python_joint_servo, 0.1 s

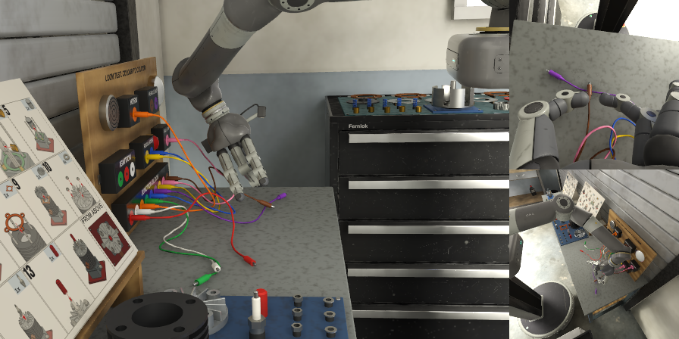R joints -21 86 -55 72 -96 -101 74, 554 -101 61, -52 4 -85, -12 99 12, 16, tips 0 -20 157, 30 124 157, 0 18 160, -30 122 159. Torso joints 902. Base. Camera 275 1131 411, 22 -94 -24, -97 -22 -3
arm.servo_j([-0.358, 1.503, -0.962, 1.260, -1.668, -1.762, 1.286])
arm.gripper.move(0.016)
arm.move_thumb(0.000, -0.020, 0.157)
arm.move_index(0.030, 0.124, 0.157)
arm.move_middle(0.000, 0.018, 0.160)
arm.move_ring(-0.030, 0.122, 0.159)
torso.move(0.902)
base.move(0.000, 0.000, 0.000)

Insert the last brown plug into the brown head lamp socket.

arm.servo_j([-0.322, 1.519, -0.937, 1.225, -1.662, -1.785, 1.276])
arm.move_thumb(0.000, -0.021, 0.157)
arm.move_middle(0.000, 0.019, 0.160)
arm.move_ring(-0.030, 0.126, 0.156)
